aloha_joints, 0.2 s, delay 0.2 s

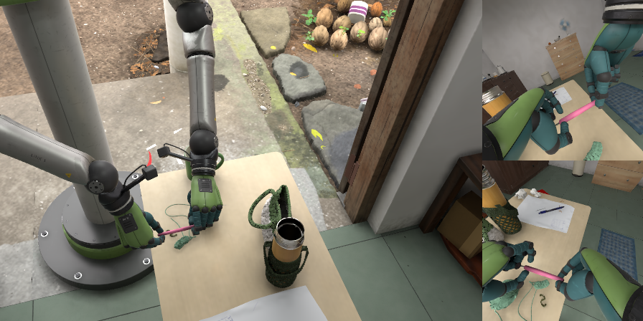R joints 38 3 -83 49 28 -35 89, 502 94 102, -21 48 -85, 94 -16 -32, 0, tips 15 38 124, 16 55 125, 7 45 63, -10 41 57, -21 40 52. L joints 10 24 -41 59 10 8 36, 520 172 93, 33 -35 -88, -90 17 -40, 8, tips 18 -29 107, 18 -62 108, 6 -43 67, -10 -42 60, -21 -40 55. Camera 1083 -15 1002, -59 33 -74, 45 89 4
[0.178, 0.425, -0.723, 1.027, 0.182, 0.147, 0.628, 0.09, 0.018, -0.029, 0.107, 0.018, -0.062, 0.108, 0.006, -0.043, 0.067, -0.010, -0.042, 0.060, -0.021, -0.040, 0.055, 0.671, 0.044, -1.457, 0.861, 0.489, -0.603, 1.562, 0.00, 0.015, 0.038, 0.124, 0.016, 0.055, 0.125, 0.007, 0.045, 0.063, -0.010, 0.041, 0.057, -0.021, 0.040, 0.052]

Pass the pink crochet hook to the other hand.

[0.179, 0.425, -0.723, 1.027, 0.182, 0.147, 0.629, 0.23, 0.017, -0.021, 0.107, 0.017, -0.073, 0.108, 0.006, -0.043, 0.074, -0.009, -0.040, 0.065, -0.021, -0.040, 0.059, 0.671, 0.044, -1.457, 0.861, 0.490, -0.603, 1.561, 0.00, 0.016, 0.050, 0.120, 0.018, 0.042, 0.120, 0.006, 0.044, 0.063, -0.010, 0.043, 0.056, -0.021, 0.041, 0.051]
